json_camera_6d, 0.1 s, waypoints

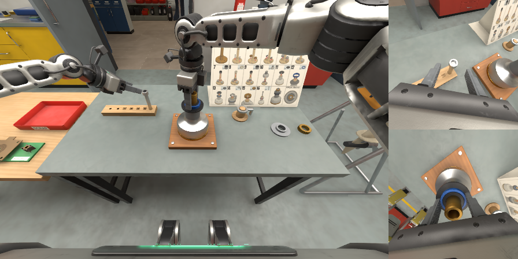R -8 -104 473, 0 64 77, 34 -72 60, 57. L -254 -175 542, 48 -1 88, 76 50 -42, 58. Base. Head 0 50. Camera 470, 0 -64 -77
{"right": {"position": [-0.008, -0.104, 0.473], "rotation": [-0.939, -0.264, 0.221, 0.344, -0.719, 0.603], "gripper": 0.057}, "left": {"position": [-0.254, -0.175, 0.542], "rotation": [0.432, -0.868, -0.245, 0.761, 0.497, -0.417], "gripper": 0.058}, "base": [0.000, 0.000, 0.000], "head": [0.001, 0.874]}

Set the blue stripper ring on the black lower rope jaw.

{"right": {"position": [-0.009, -0.103, 0.473], "rotation": [-0.939, -0.266, 0.219, 0.344, -0.720, 0.603], "gripper": 0.068}, "left": {"position": [-0.253, -0.175, 0.541], "rotation": [0.435, -0.868, -0.241, 0.762, 0.497, -0.414], "gripper": 0.058}, "base": [0.000, 0.000, 0.000], "head": [-0.010, 0.865]}
